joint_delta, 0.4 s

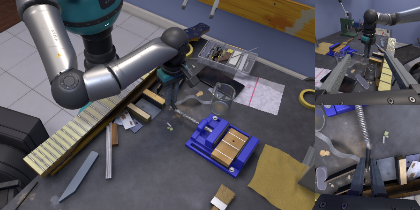R joints 67 33 -77 109 -108 96 95, 364 -64 45, 0 0 -100, -37 -93 0, 11. L joints -13 39 31 124 120 -80 135, 300 173 214, 29 -94 -17, -93 -31 18, 80. Torso joints 156. Camera 664 -551 719, -37 51 -77, 81 58 0

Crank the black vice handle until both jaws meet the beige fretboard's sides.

R513512503515512507440497 L499500501501500500500500
